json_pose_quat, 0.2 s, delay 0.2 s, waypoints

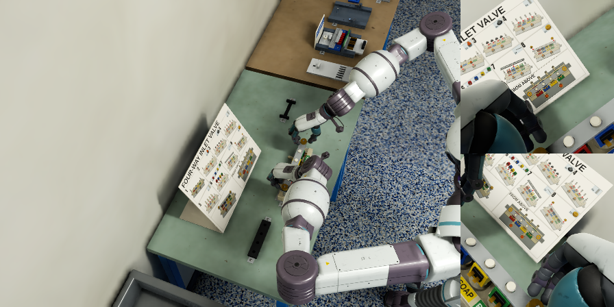R 653 -228 107, 4 -1 -100, 95 32 4, 29, tips 21 34 153, 34 83 154, 9 83 154. L 652 8 109, 3 -1 -100, -100 8 -3, 27, tips 22 -36 153, 34 -83 154, 9 -82 154. Base. Camera 334 975 1772, 28 -50 -82, -91 -40 -7
{"right": {"position": [0.653, -0.228, 0.107], "rotation": [0.020, 0.584, 0.812, 0.007], "gripper": 0.029, "thumb": [0.021, 0.034, 0.153], "index": [0.034, 0.083, 0.154], "middle": [0.009, 0.083, 0.154]}, "left": {"position": [0.652, 0.008, 0.109], "rotation": [0.009, -0.679, 0.734, -0.016], "gripper": 0.027, "thumb": [0.022, -0.036, 0.153], "index": [0.034, -0.083, 0.154], "middle": [0.009, -0.082, 0.154]}, "base": [0.000, 0.000, 0.000]}

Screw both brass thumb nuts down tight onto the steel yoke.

{"right": {"position": [0.654, -0.227, 0.107], "rotation": [0.015, 0.386, 0.922, 0.014], "gripper": 0.030, "thumb": [0.021, 0.032, 0.153], "index": [0.034, 0.085, 0.154], "middle": [0.009, 0.084, 0.154]}, "left": {"position": [0.654, 0.009, 0.109], "rotation": [0.014, -0.790, 0.613, -0.012], "gripper": 0.031, "thumb": [0.022, -0.032, 0.153], "middle": [0.009, -0.083, 0.155]}}
